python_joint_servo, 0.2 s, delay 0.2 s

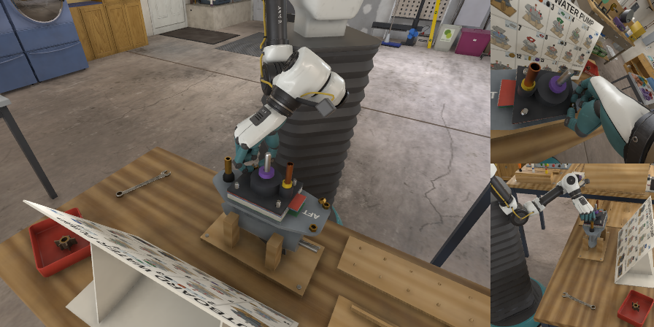R joints 16 0 96 -37 -100 68, 445 -334 192, 0 0 -100, 20 -98 0, 4, tips 18 33 106, 20 60 108, 7 43 71, -9 40 64, -21 39 57. Torso joints 450. Base. Camera 892 -458 562, -77 18 -61, 21 98 1
arm.servo_j([0.272, 0.006, 1.672, -0.639, -1.747, 1.188])
arm.gripper.move(0.004)
arm.move_thumb(0.018, 0.033, 0.106)
arm.move_index(0.020, 0.060, 0.108)
arm.move_middle(0.007, 0.043, 0.071)
arm.move_ring(-0.009, 0.040, 0.064)
arm.move_little(-0.021, 0.039, 0.057)
torso.move(0.450)
base.move(0.000, 0.000, 0.000)

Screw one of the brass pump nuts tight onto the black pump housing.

arm.servo_j([0.121, 0.142, 1.902, -0.284, -1.533, 0.684])
arm.gripper.move(0.000)
arm.move_thumb(0.017, 0.036, 0.107)
arm.move_index(0.018, 0.057, 0.108)
arm.move_middle(0.007, 0.043, 0.074)
arm.move_ring(-0.010, 0.040, 0.066)
arm.move_little(-0.021, 0.039, 0.059)
